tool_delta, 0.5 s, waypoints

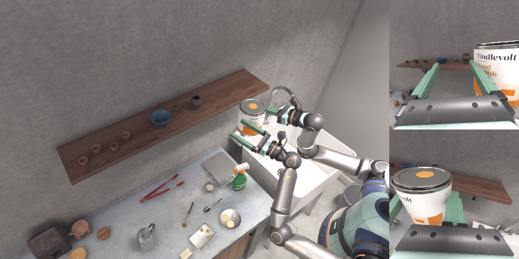R 270 744 840, -74 23 63, 65 0 76, 0. L 166 742 716, -80 -15 58, 58 0 81, 77. Camera 1384, 0 72 69, 100 1 0

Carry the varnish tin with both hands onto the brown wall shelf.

R547494562504502499500 L522528569497502498503
